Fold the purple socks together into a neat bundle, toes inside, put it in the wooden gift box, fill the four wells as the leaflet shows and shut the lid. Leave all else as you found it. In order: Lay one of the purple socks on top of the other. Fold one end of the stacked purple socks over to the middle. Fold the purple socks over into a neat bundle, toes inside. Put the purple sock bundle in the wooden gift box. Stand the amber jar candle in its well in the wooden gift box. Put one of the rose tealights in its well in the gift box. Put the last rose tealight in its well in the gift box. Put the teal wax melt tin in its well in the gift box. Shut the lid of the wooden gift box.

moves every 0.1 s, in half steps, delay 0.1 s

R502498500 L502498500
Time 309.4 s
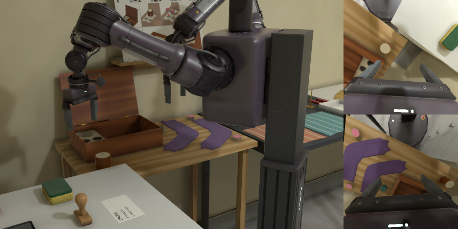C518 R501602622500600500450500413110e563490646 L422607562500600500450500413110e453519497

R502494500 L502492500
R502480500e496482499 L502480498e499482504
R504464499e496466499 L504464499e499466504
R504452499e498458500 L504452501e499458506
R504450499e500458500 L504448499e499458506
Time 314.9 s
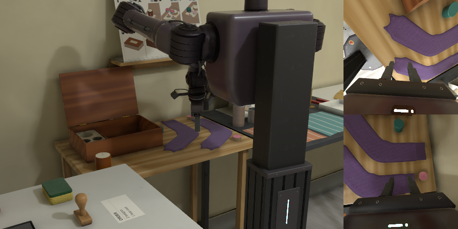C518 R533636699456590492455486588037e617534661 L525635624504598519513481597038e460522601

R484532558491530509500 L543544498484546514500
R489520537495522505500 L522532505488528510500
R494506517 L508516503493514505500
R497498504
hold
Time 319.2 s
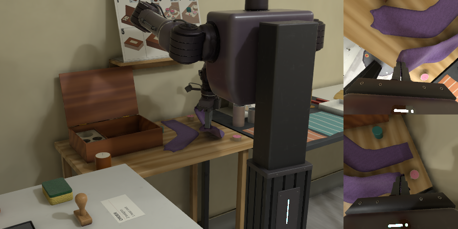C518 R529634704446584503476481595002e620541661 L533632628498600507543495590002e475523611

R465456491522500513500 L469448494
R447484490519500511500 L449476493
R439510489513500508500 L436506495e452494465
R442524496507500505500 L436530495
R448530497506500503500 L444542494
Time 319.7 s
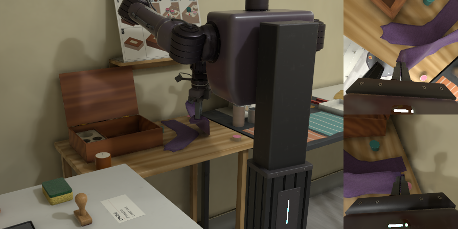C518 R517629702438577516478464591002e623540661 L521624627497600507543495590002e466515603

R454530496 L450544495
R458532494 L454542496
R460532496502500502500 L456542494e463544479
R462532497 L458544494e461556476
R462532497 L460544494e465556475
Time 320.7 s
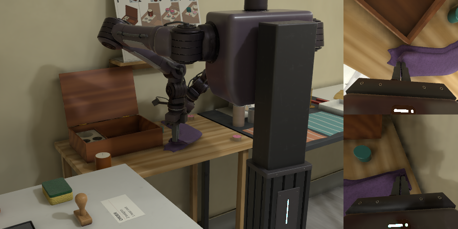C518 R495647702437576517479462590002e599555658 L500648625497600507543495590002e449535591

R486516500502500500510 L484526496500500500517
R492510499500500500509 L491516491
R495500503500500500519 L496502487502500500531e488516482
R497496508 L496498483e489514480
R495494509500500500518 L494498483500500500536e494504487
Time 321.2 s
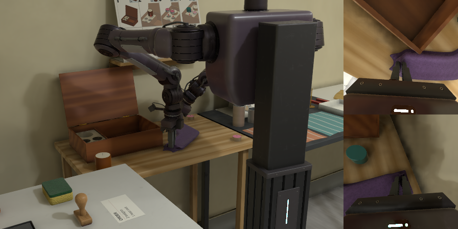C518 R492650703437576517479461590011e593559656 L496653623497600507543495590014e446540587

R492494515 L494498485e493498491
R491494521 L496498487e493500491
R491496521 L499492492504500499500e494494487
R492494517 L501486496507500497500e489494480
R497494508 L502486498507500497500e487502478
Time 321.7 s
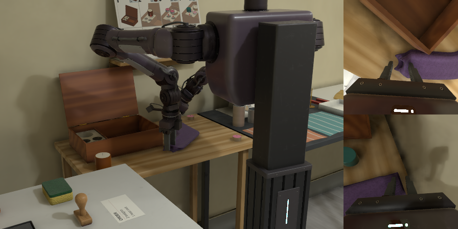C518 R489650708437576517478462590026e586560653 L495652620498600509544493590042e444540583

L502486498507500497500e487506476
hold
R505498497
hold
L502498498
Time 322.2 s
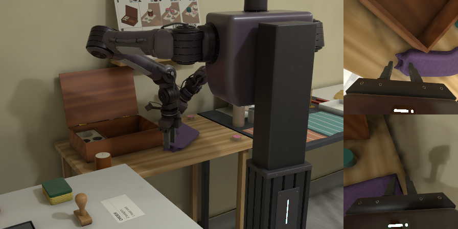C518 R488649709437576517479462590026e585561652 L495649620500599512543489589042e441540579

hold
hold
R505498497
R507496497 L505498497
R507496497
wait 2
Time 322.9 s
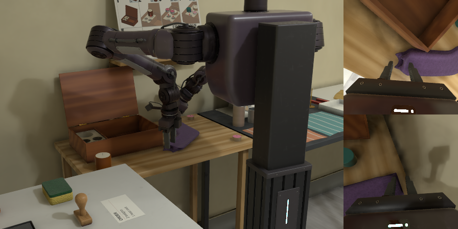C518 R489649709437576517479462590026e585560653 L495649620500599512543489589042e441540579

hold
R505480491 L505508507
R512458486 L508520513502498500500
R527438480500502500500 L507524511
R547430468498502498503 L505522505500500500489
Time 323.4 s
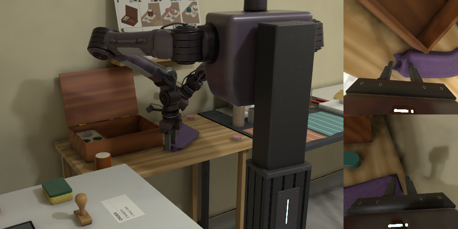C518 R490643707437576518479462590026e589557655 L496652622500599513543488590042e442542580

R570440459496502497500 L506512503
R589458456496502497506 L507502507500500500478
R599470455495502495500 L510502514
R601474456495504495503 L512502518502498498466
R603476460493504495500 L508502511
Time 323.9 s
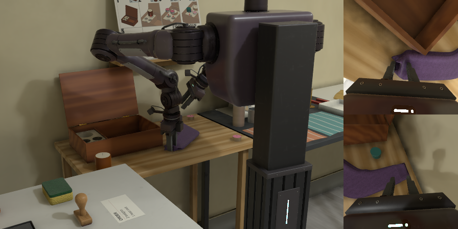C518 R511630696440578517480465591035e615543661 L497655623500599512543490590025e444544583

R604478462493504493504 L507502509502500500491
R605480468493506491500 L505502507
R609484475491508491506 L503502507500500500495
R611488485489508490500 L501502504
R612490492490510488505 L502502502
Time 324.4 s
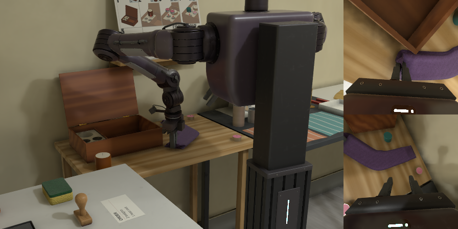C518 R540625688446583516484472595045e641536656 L498655627500599513542488590004e445544585

R614492494490510486500
R614492494490510486506e560484462
R614492492490510486500
R612492492490510486506
R612492492488512488500
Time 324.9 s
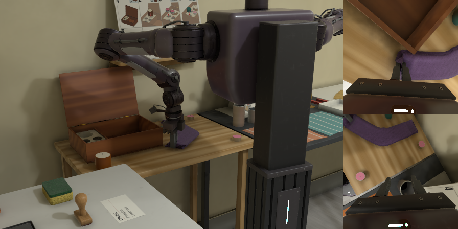C518 R571622686457590512490482598062e660533645 L499655627500599513543488590004e445544586

R612490494490512488505
R612490494490510486500
R612490494490510486506
R612490494490510486500
R610490493490510486505
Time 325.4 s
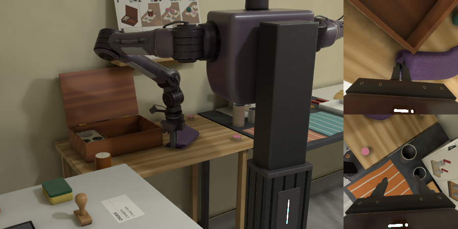C518 R602620684469595507499492600073e674535630 L499655627500599513543488590004e445544586

R606490493490510488500
R600490494492510489500
R576492495493508491500
R549494495495504493500
R523496497499502496500
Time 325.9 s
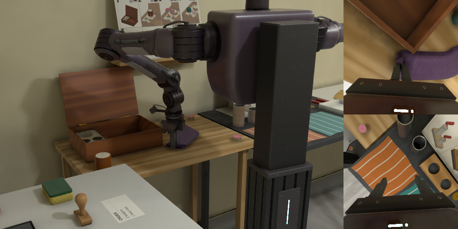C518 R627618683478597502507500600078e681538620 L499655627500599513542488590004e445544586

R504498499500502498503
R498498498
hold
hold
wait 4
R496498499
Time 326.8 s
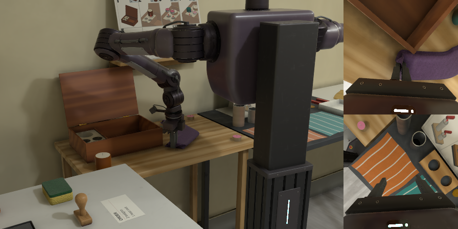C518 R629617683479598502508500600081e681538619 L499655627500599513543488590004e445544586

R494498499
hold
hold
L501486504502498500500
L502470512504496499500
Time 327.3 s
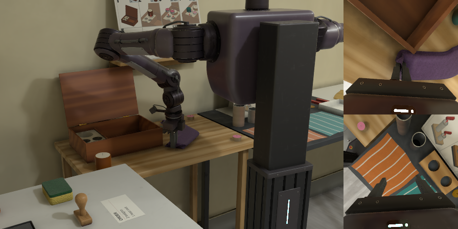C518 R628617683479598502508500600081e681538620 L499654627500599513542488590004e445544586

L503454521504494499500
L507446525507492497500
L509442536508488497500
L510446542508486497500
L511454552508486497500
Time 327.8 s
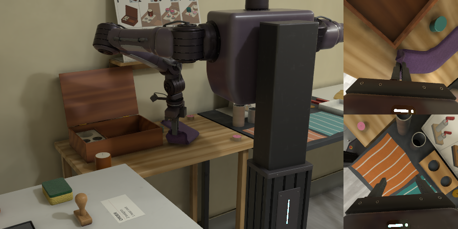C518 R628617683479598502508500600081e681538620 L501641635501598519535482592004e445539585

L514462559508484497500e520484529
L515472563510482497500e524492534
L515486563510480497500e525500534
R498498498 L513504562508480497500
L514518561507482497500
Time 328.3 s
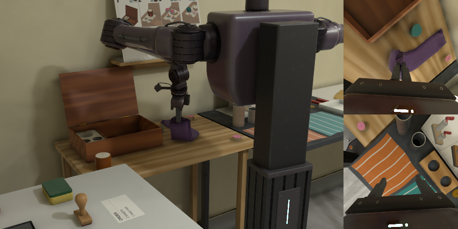C518 R628617683479598502508500600081e681539620 L505634652499596527519474595004e450536592

L513528554506484499500
L511530548506486501500
L511530540504488501500
L509530534504490499500
L506532527502490498500
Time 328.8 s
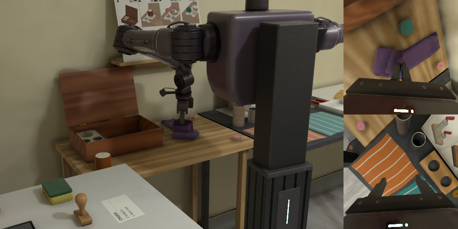C518 R628617683479598502508500600081e681538620 L508642667496595530506470595004e459542602

L503532521502492500500
L503528519502494500500
L502522514500496500510
L501512508
L501502506502498500521
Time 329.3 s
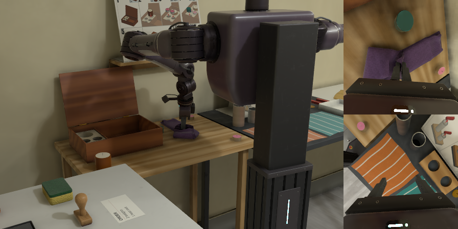C518 R628617683479598502508500600081e681538620 L510650672495595530501470595004e465548606

L501496510
L500496516500500500507
L499494524
L498494528e522496515
L498494530e524498516
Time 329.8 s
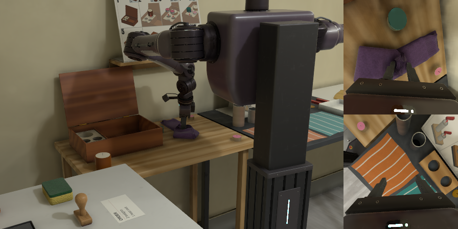C518 R628617683479598502508500600081e681538620 L510649678494595531500469595032e467548608

L498494526e519500511
L500496512e511502506
L500498502e509504505
Le506504503
hold
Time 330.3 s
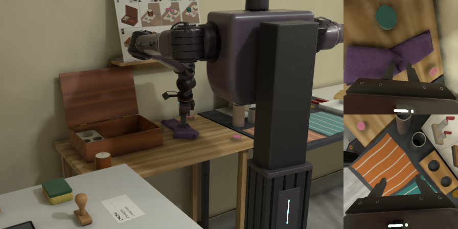C518 R628618683479598502508500600081e681538620 L510649682494595531500469595032e471548610

L499496496
L499486492
L500472486
L499464465498504500500
L500464445496508499507
